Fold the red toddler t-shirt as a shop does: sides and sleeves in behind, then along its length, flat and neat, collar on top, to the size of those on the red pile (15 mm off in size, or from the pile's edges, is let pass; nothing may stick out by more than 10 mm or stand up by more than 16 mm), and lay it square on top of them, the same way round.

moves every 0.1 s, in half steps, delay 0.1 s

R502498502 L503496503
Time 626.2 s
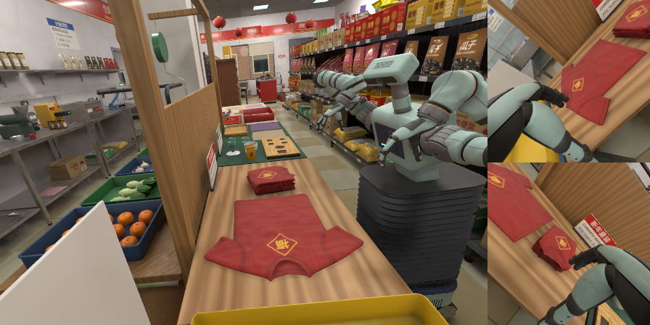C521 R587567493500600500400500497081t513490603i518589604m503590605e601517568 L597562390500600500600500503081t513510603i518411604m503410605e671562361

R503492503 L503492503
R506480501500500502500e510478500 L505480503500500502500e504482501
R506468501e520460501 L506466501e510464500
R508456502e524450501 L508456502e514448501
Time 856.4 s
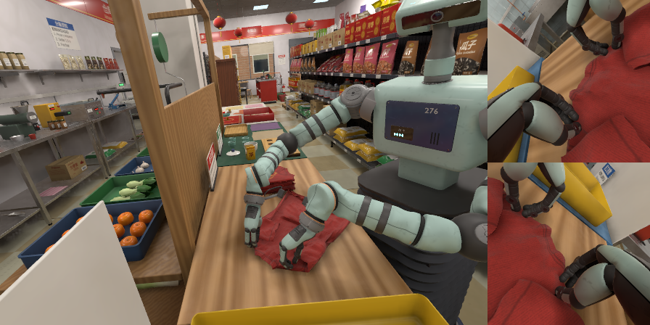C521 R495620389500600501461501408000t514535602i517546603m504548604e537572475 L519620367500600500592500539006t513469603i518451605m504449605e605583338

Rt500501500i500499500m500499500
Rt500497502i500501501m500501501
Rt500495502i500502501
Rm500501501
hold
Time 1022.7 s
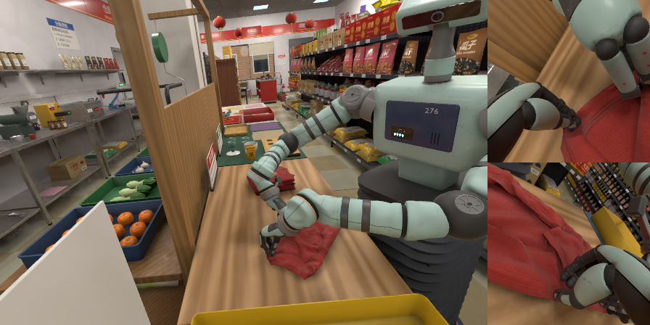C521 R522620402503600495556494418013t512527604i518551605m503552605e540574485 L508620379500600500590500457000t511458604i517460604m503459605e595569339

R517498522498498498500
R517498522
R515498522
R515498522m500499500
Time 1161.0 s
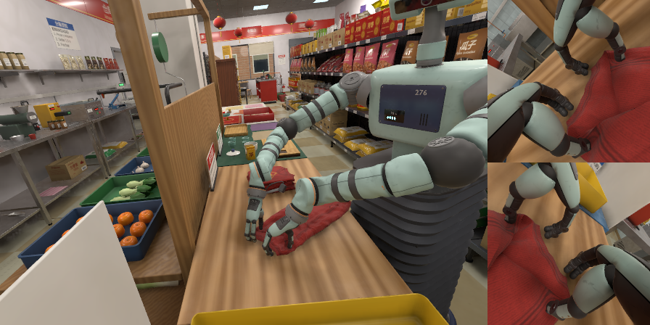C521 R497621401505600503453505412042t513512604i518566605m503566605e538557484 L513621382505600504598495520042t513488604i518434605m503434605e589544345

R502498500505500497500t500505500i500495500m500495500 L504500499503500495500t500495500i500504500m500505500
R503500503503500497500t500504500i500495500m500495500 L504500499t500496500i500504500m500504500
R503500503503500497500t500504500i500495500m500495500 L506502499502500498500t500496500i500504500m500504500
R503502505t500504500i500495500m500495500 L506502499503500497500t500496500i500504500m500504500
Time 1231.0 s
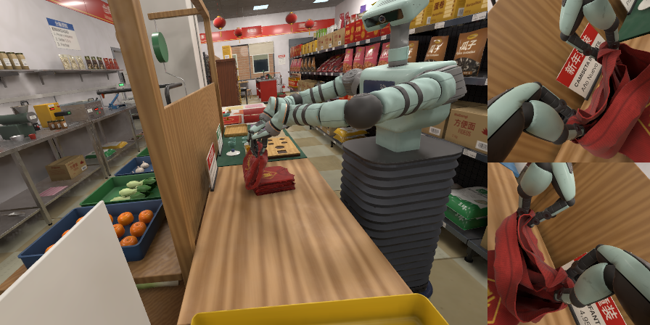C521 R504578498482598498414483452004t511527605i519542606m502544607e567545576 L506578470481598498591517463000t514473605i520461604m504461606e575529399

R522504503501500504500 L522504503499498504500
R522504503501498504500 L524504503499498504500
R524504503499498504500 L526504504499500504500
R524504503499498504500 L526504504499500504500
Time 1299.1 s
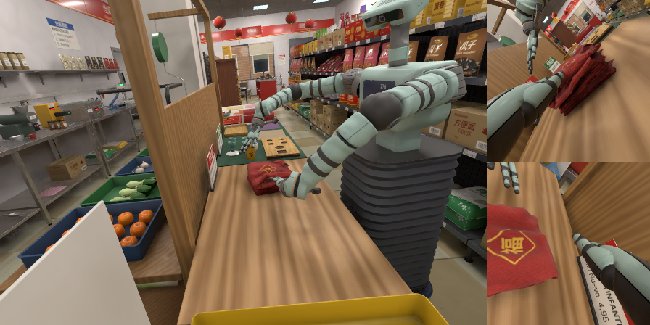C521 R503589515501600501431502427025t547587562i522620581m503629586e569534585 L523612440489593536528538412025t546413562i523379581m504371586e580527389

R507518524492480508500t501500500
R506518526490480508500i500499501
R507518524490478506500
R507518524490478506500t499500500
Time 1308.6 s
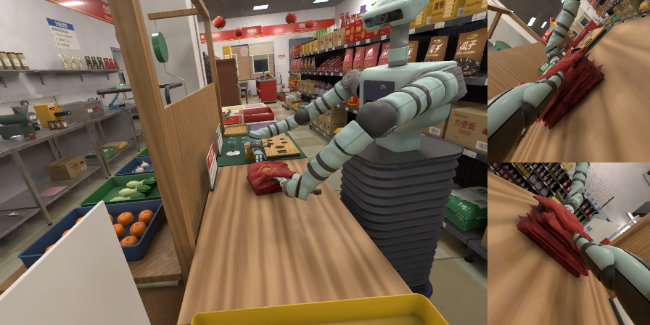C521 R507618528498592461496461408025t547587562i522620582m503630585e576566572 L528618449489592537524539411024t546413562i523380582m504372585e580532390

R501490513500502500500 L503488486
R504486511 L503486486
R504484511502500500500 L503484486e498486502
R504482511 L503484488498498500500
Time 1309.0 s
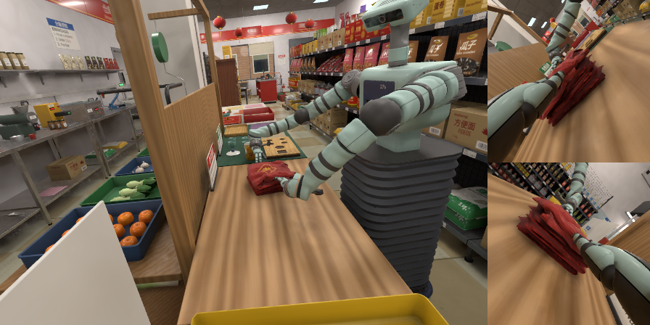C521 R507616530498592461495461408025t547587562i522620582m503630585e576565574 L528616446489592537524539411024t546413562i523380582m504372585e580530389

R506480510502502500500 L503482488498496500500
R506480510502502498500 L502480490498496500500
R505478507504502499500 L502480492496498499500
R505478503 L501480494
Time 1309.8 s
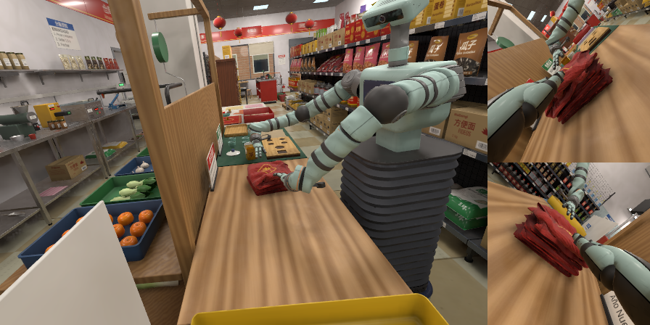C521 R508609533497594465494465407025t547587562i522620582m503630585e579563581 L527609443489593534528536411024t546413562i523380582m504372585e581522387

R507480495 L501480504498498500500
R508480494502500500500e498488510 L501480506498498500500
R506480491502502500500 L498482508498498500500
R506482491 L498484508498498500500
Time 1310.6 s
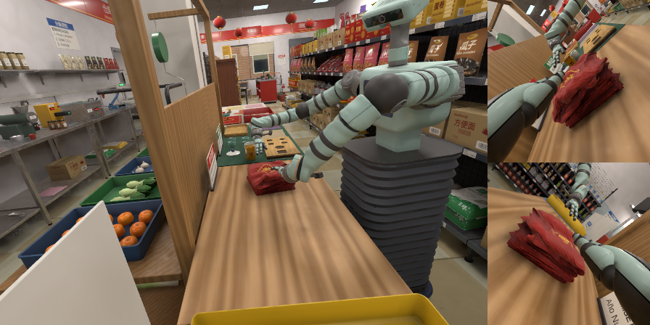C521 R510603531497595468492468406025t547587562i522620582m503630585e580561585 L526603445489594531530533411024t546413562i523380582m504372585e581517387

hold
hold
R501496494 L499498504
R502496490 L496498507
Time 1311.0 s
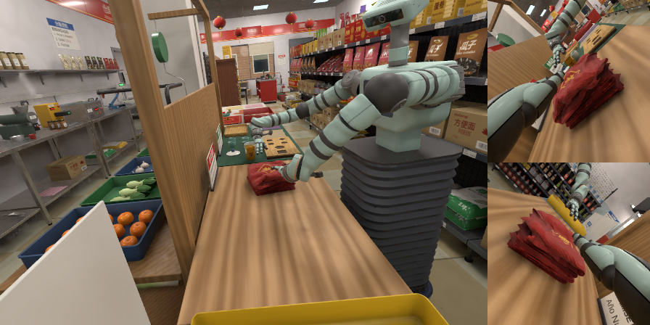C521 R510603530497595468492467406025t547587562i522620582m503630585e580561585 L526603445489594531530533411024t546413562i523380582m504372585e581517388

R502496484498498502500 L493498513500502498500
R503498480498496502500 L492498517
R503498478498496500500 L489498520502504500500
R501498476498496500500 L489498522
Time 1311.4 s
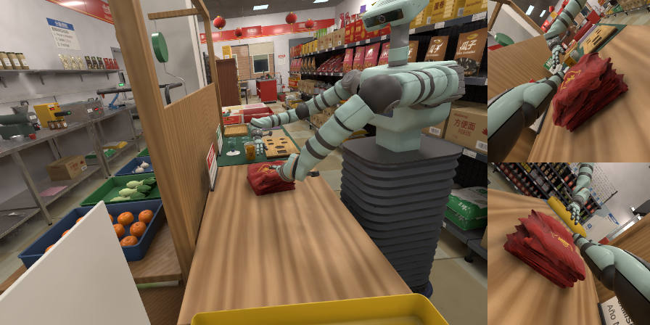C521 R510603526498594466495466406025t547587562i522620582m503630585e579562583 L524603449490594532529534410024t546413562i523380582m504372585e578518391

R501498476498496502500 L489500522502502502500
R503500476498496502500 L489500520502502502500
R503500476 L491500521502504500500
R501500476498498500500 L491500521504502501500
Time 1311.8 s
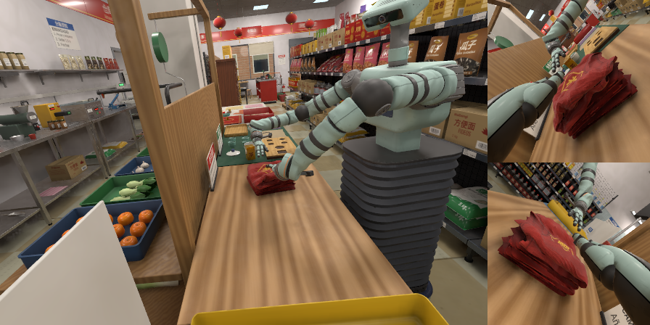C521 R510604521498594465497465406025t547587562i522620582m503630585e577563579 L521604454490594534527535410024t546413562i523380582m504372585e576520396

R501500476496498499500 L491502521504502501500
R503500476496498501500 L492502519504502501500
R503500478496498501500 L494502519
R503502478 L494502519503500503500
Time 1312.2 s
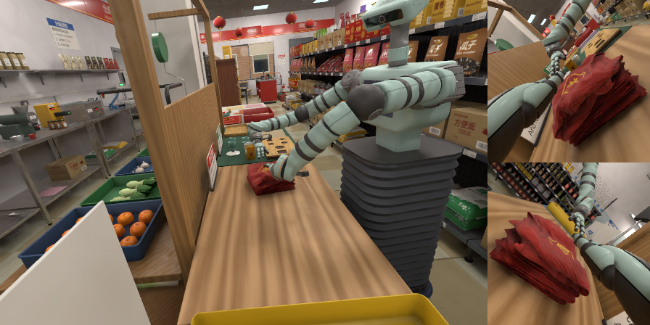C521 R510605516499592462499462408025t547587562i522620582m503630585e576564576 L518605458491593536526537411024t546413562i523380582m504372585e575523399

R503502478496500501500 L494502519
R503504478496500501500 L496504519504500501500
R503508478496500501500 L495508521506500501500
R503510478496500501500 L495512521506500501500
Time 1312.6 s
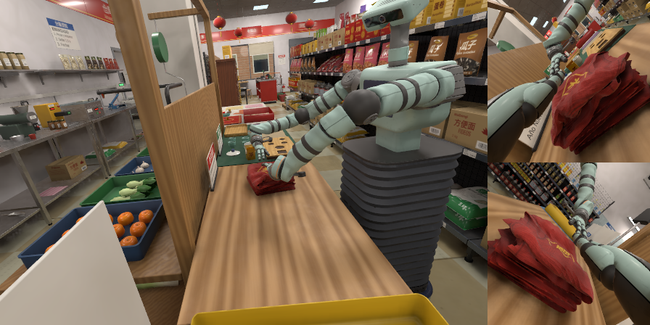C521 R510606511499591459499459409025t547587562i522620582m503630585e576566573 L517607463490591539525541412024t546413562i523380582m504372585e574528402

R503514478494500499500 L496514518503500503500
R503516480 L498514516503500503500
R503516488498500502500 L500516510
R503516495 L501516504502500500500
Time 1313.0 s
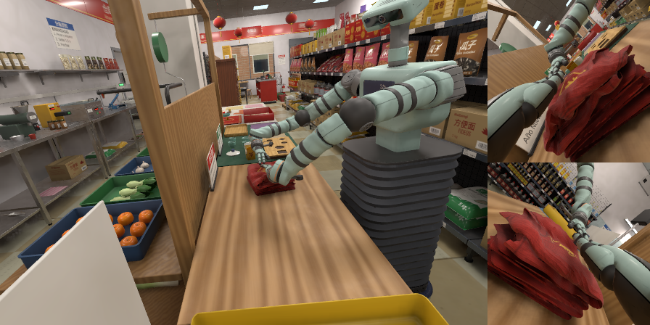C521 R510610507499590456499456410025t547587562i522620582m503630585e576568569 L515611467489590541524543413024t546413562i523380582m504372585e573533405

R502516498 L502516500
R502516498 L504518501
R504518499 L502520500
R504520501500500500500 L502520498
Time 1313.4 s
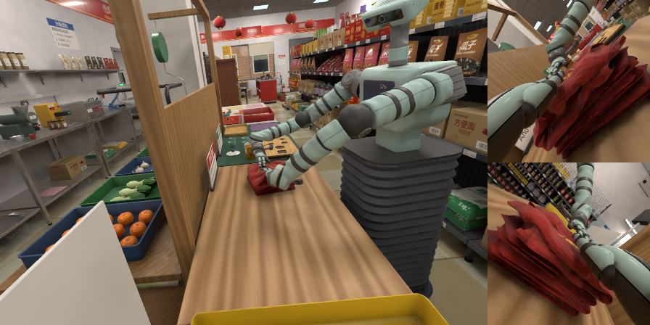C521 R510615507499590456499456410025t547587562i522620582m503630585e576569566 L515615467489590542524543413024t546413562i523380582m504372585e574538407

R502522500 L504522499
R502522498 L504522501
R502520498 L502520498
R502518500 L502518500
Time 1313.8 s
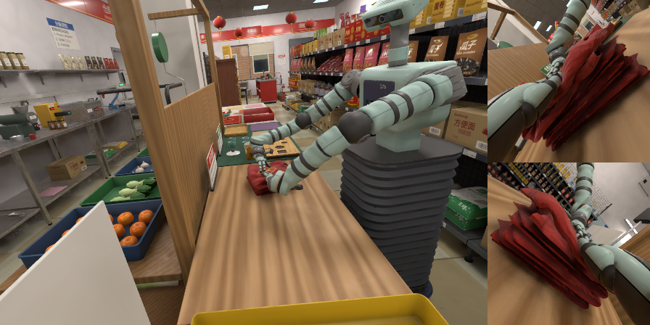C521 R510620507499590456499456410025t547587562i522620581m503630585e575570562 L515620467489590542524544413024t546413562i523380582m504371585e574543409

R502514500 L504516501t501500500
R504510499 L502512498
Lm500500501
Rt500500501 Li499500500
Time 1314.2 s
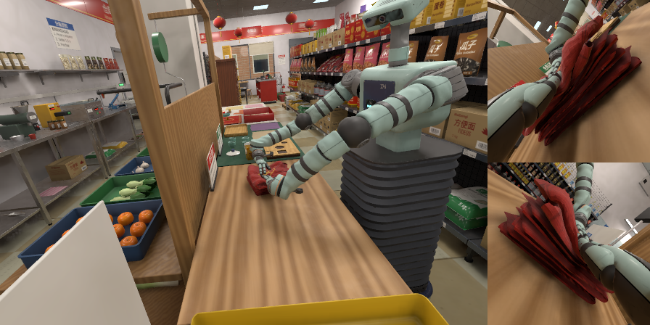C521 R510623507499590456499456410025t547587562i522621581m503630585e575570560 L515623467489590542524544413025t546412562i523379581m504370584e575546411

Rm501499500 Lm500501502
hold
Rm500498500 Lm500502502
Lt501501501i500501501
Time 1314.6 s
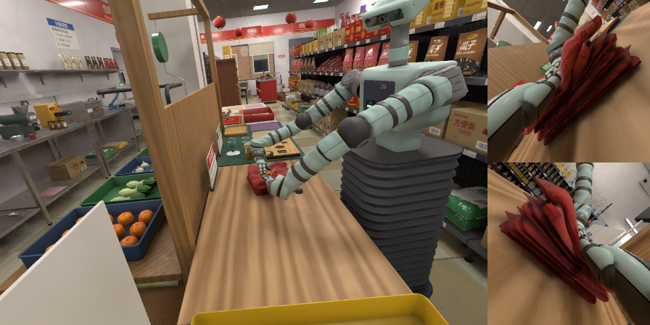C521 R510623507499590456499456410025t546588562i522621581m504629585e575570560 L515623467489590542524544413025t546412562i522379581m504371585e575546411

Rt501499501m500499501
Rm500498503
hold
Rm500499502
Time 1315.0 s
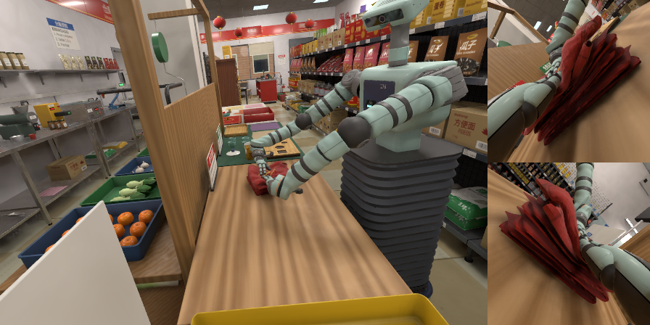C521 R510623507499590456499456410024t547587563i522621581m504627587e575570560 L515623467489590542524544413025t546413562i522379581m504371586e575546411

Li500501501
R502496498m500501500 L504496499m499501501
R502488498 L504488499
R504478501m499501500 L502478500
R504468501 L502468500m500501501
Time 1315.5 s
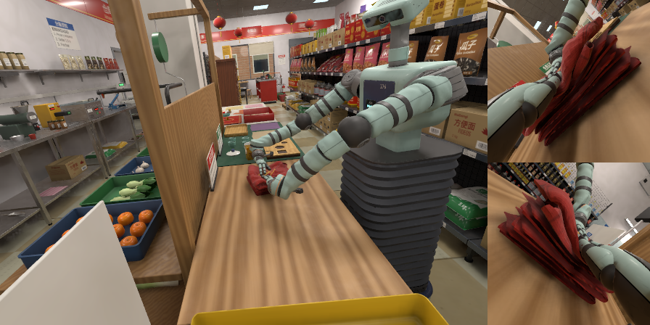C521 R510622507499590456499456410025t547587563i522621581m504629586e575570562 L515622467489590542524544413024t547413563i522380581m503372586e574544409

R504460499t499500500m500500499 L506460499500500502500i500499500
R508456500500500498500t499501499m500502498 L510456500m500499500e495458487
R514458501m500502498e503490530 L514456501
R524466503 L522464503i500500499
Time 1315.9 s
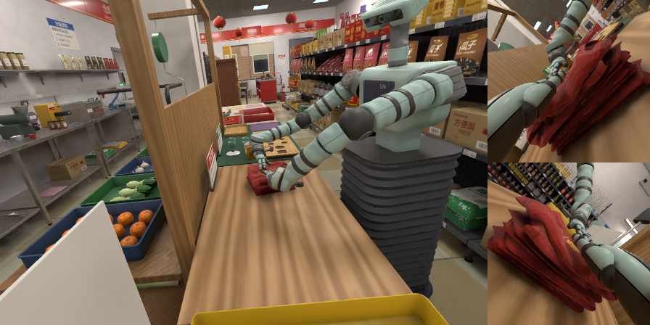C521 R510614507500590457499457410025t546587563i522620581m503628587e576569569 L516614467488590542524544413025t547413563i522379581m503371586e574534405

R532476505m500502498 L532474505m500500499
R536484506 L536486504m500499498
R534492504 L534492506i500499499m500500499
R530496503 L530496505i500498498
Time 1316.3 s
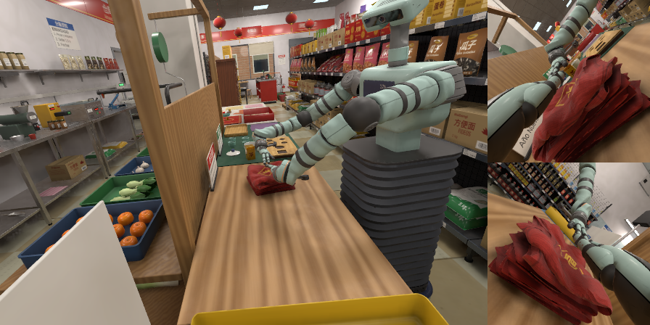C521 R518610509500590457499457410025t546588562i522620581m503630585e582570577 L523610468488590542524543413025t547413563i522381583m503371585e575530399

R522496503 L522496503
R510496500 L512496501i500498498
hold
hold
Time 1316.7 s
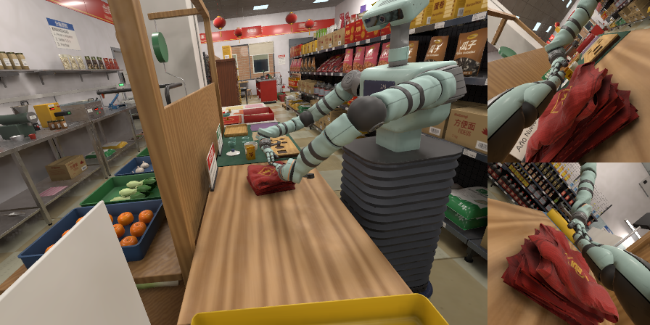C521 R520610509500590456499456410025t546588562i522620581m503630585e583571579 L526610469488590542524543413025t547413563i522379581m503371585e576530397

hold
R510498500 L508498500
R516498502 L514498501
R521498505500498502500 L522498503
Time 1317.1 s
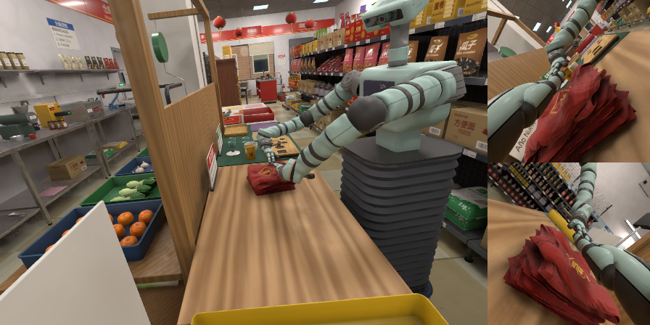C521 R522610509500590456499456410025t546588562i522620581m503630585e585571580 L527610469488590542524544413025t547413563i522379581m503371585e576530396

R528498504 L526500504
R530506503 L528506504
R528514504 L528514504
R520522503 L520522501
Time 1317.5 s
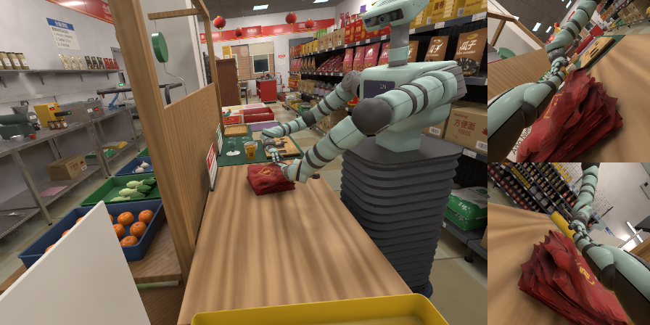C521 R528613510499590456500456410025t546588562i522620581m503630585e589573583 L533613470488590542524543413025t547413563i522379581m503371585e578532393

R512526501 L512526501
R506530499 L508530500
R504532501 L504532499
R504528501 L504530501
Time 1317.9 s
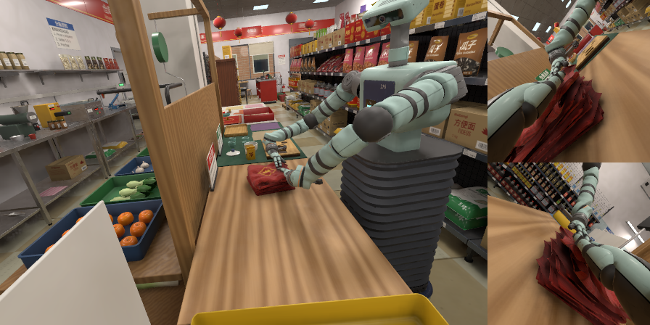C521 R529619510500590456500456410025t546588562i522620581m503630585e591576581 L534619470488590542524544413025t547413563i522379581m503371585e579538394

R502524500 L502524500
R502518498 L502518498
R502512498 L502512500
Li501499499
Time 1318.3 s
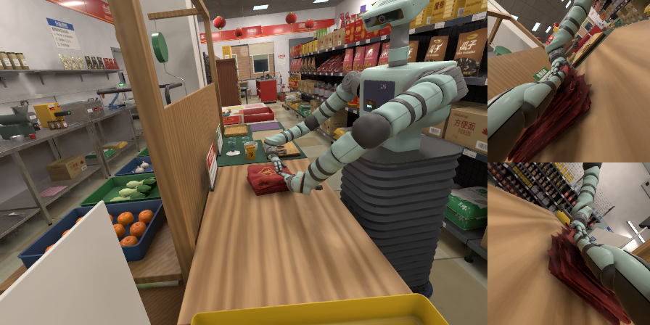C521 R529624510500590456500456410025t546588562i522621581m503630585e591578579 L534624470488590542524544413026t547413563i522379581m503371585e579542396

Lt500500499m501500501
Rm500501498
Lt500499499
Li500501500
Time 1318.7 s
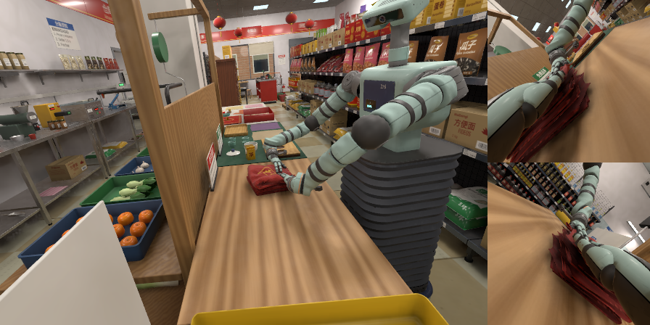C521 R529624510500590456500456410025t546588562i522621581m504629585e591578579 L534624470488590542524544413026t547413562i523378579m504370585e579542396

Rm500501497 Lt500500501m500501501
Rm500501497 Li500502501
Rm500501496 Li500501502m499501501
Lt501500500
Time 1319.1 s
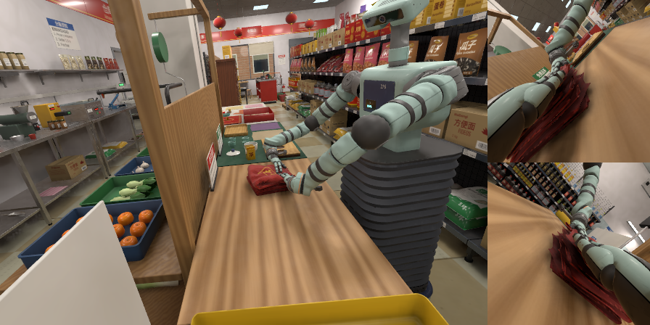C521 R529624510500590456500456410025t546588562i522621581m504630585e591578579 L534624470488590542524544413025t547413563i523379580m504371586e579542396

Rm500501496
Rm500499501 Lt499500500i500501501
Lt498499500
Rm500498504 Lt497499500
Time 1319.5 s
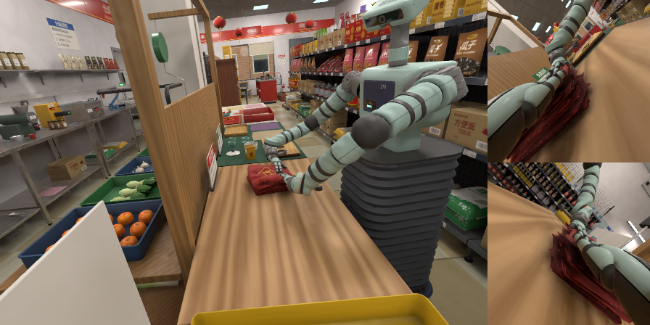C521 R529624510500590456500456410025t546588562i522621581m504629584e591578579 L534624470488590542524544413025t547413562i523380581m504371586e579542396

Rm500498503 Lt496498500
Rm500499502 Lt499500500
Rm500501500 Lt501501500
Rm500501500 Lt499500500m500501500
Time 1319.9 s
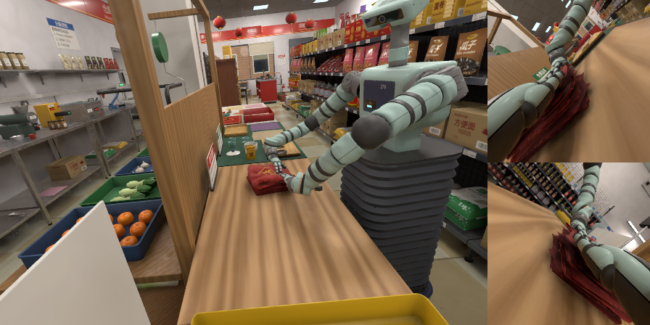C521 R529624510500590456500456410025t546588562i522621581m504629585e591578579 L534624470488590542524544413025t546413562i523380581m504371586e579542396

Lt496499500
Lt501500500i499500500
Lt501500500
Lt502501500
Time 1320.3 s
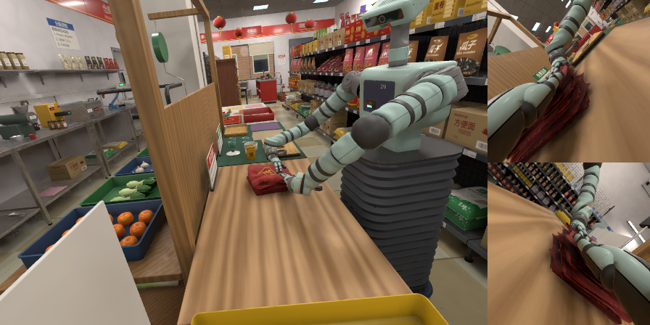C521 R529624510500590456500456410025t546588562i522620581m504629585e591578579 L534624470488590542524544413024t546412562i522379581m504372586e579542396

R502490500m500499500 L502490498t501501500m500500501
R502480498500502500500 L504480499t501500500
R500468498 L502468500i501500500m500500501
R500458500 L500458500m500499500
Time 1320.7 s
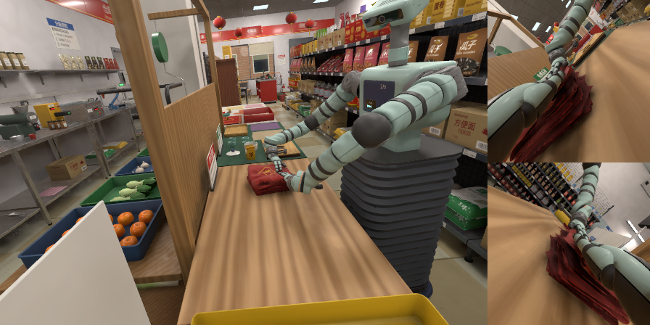C521 R529620510499590456499456410024t546588562i522620581m504628586e591577580 L534620470488590542524544413025t547413562i522379581m504372586e579539394

R498452500e486476515 L498452500
R492452498e481474512 L492450498
R479458495e475480494 L479458495m500499498
R463468493 L465470492
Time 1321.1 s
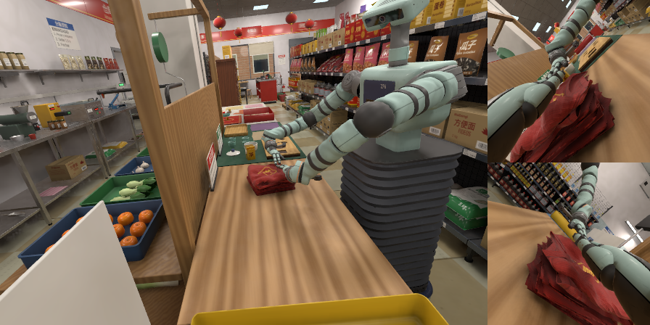C521 R526611510499590456499456410024t546588562i522620581m504628585e588572583 L532611469488590542524543413024t547413562i523379581m504372587e578532394

R455478492 L455480492m500499498
R453488491 L451488491
R451494491 L450494493502500500500
R451496491 L452496493
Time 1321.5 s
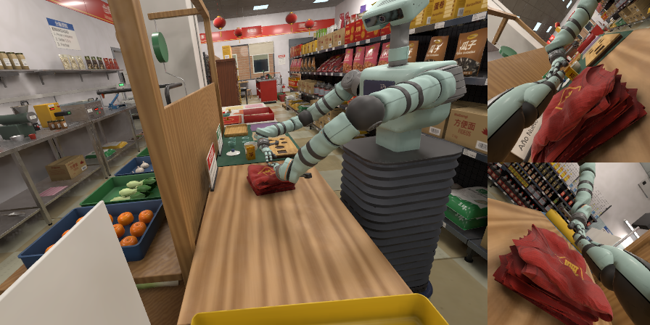C521 R515608508500590456499456410024t546588562i522620581m504628585e579569575 L521609468489590543524544413024t547413562i523379581m504373588e575530400

R457498492 L457498492500500500500m500498497
R463500493 L463500492
R471500493 L471500493
R481500494 L481500496
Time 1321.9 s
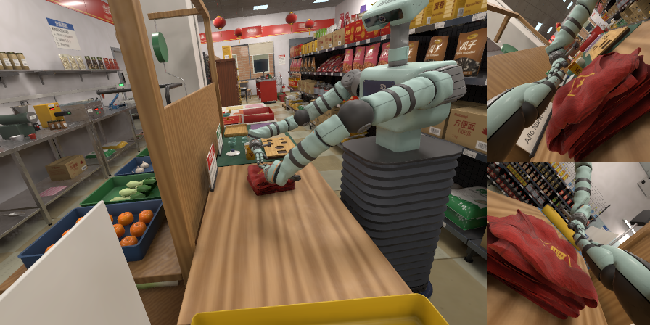C521 R506609507500590456499456410024t546588562i522620581m504628585e572565565 L512609466489590543524544413024t547413562i523379581m504373589e573534407

R492498498 L492500498
hold
hold
hold
